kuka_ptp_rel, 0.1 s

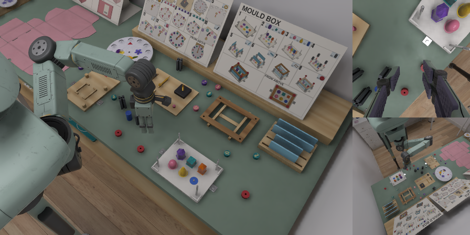R joints -57 99 69 136 68 97 -28, 525 -70 121, 0 -1 -100, -81 -58 0, 44. Torso joints 618. Base. Camera 113 -516 987, 46 36 -81, 61 -79 0

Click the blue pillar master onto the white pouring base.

PTP_REL {A1 -3.65, A2 -0.63, A3 0.03, A4 -0.68, A5 0.14, A6 0.58, A7 5.33}
